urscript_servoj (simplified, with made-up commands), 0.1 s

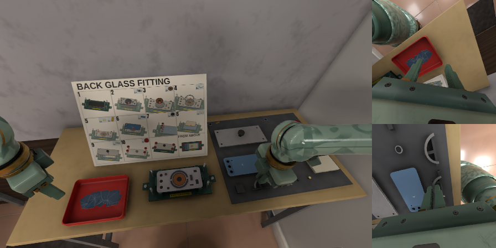R joints 91 67 -113 133 91 -84 3, 330 -274 48, 0 0 -100, -100 -3 0, 6. L joints 48 73 -46 133 117 -117 49, 346 317 128, -1 0 -100, 71 71 -1, 56. Torso joints 313. Base. Head -7 49. Camera 154 -10 546, 66 -8 -75, -12 -99 0
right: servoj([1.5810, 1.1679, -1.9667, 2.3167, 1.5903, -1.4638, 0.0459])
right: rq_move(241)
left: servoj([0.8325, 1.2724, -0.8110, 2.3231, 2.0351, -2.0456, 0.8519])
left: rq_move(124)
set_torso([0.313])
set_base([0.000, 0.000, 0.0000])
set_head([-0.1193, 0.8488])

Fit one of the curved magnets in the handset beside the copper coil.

right: servoj([1.6641, 1.0665, -1.9282, 2.3479, 1.7261, -1.5529, 0.1870])
right: rq_move(242)
left: servoj([0.8317, 1.2721, -0.8107, 2.3207, 2.0344, -2.0447, 0.8492])
set_base([0.000, 0.000, 0.0003])
